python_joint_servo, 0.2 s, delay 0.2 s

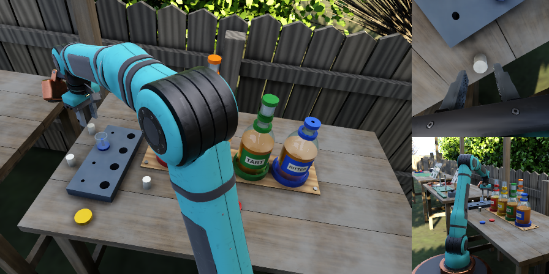R joints -29 19 91 0 69 -22, 732 379 67, 0 0 -100, -79 62 0, 40. Camera -23 169 691, 70 -19 -69, -18 -98 9
arm.servo_j([-0.514, 0.336, 1.597, 0.000, 1.205, -0.390])
arm.gripper.move(0.040)

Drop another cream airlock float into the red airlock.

arm.servo_j([-0.513, 0.343, 1.616, 0.000, 1.178, -0.391])
